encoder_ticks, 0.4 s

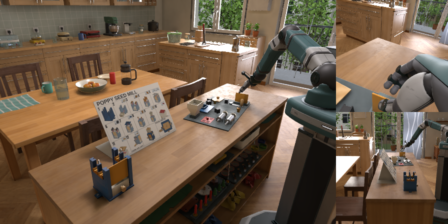R joints 109 63 80 -12 48, -148 -698 913, 31 -46 -83, -83 -56 0, 20, tips 15 29 125, 24 64 125, 6 64 125. Torso joints 739. Base. Camera 977 556 1474, -37 -83 -42, -92 40 1
3292,2768,2964,1907,2597,20,15,29,125,24,64,125,6,64,125,739,0,0,2048

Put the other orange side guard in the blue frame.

3295,2812,2939,1888,2597,20,15,29,125,23,64,125,6,64,125,739,0,0,2048
